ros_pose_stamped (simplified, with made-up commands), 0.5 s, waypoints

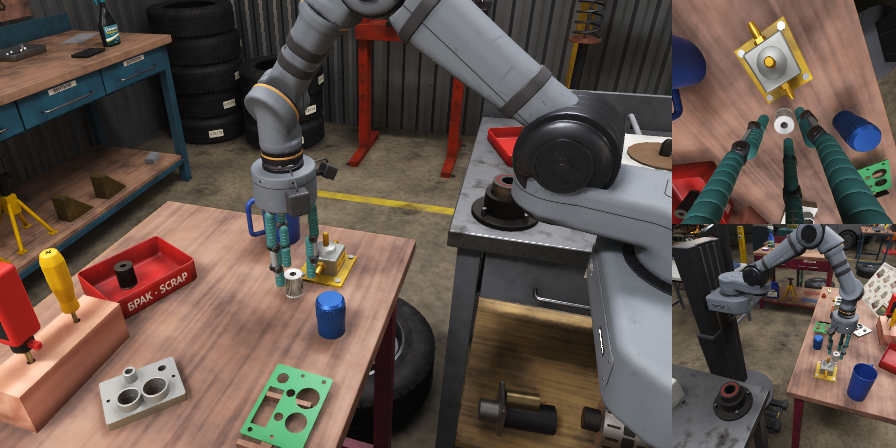R 598 -100 53, 0 0 -100, -98 -21 0, 49. Base. Camera 279 552 582, 29 -80 -52, -95 -32 -3
pose: {position: {x: 0.5980, y: -0.1001, z: 0.0527}, orientation: {x: -0.777, y: 0.629, z: 0.000, w: 0.000}}
gripper: {position: 0.0487}
base: {forward: 0.0000, left: 0.0000, turn_left: 0.000}

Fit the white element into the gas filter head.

pose: {position: {x: 0.5982, y: -0.1006, z: 0.0227}, orientation: {x: -0.778, y: 0.629, z: -0.001, w: 0.001}}
